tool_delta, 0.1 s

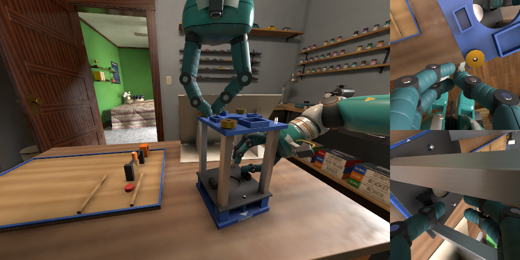R 128 187 307, -81 58 4, -58 -81 3, 22, tips 0 -20 145, 12 19 146, -12 19 146. L 28 24 204, 0 100 0, 99 0 -17, 0, tips 0 6 143, 12 -8 147, -12 -8 147. Base. Head 19 17. Camera 284, 0 30 96, 100 0 0

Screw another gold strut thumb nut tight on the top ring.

R500500501500500500503t500498501i500500500m500500500 L505508502500500466533t500521502i500483501m500482501 B500500500
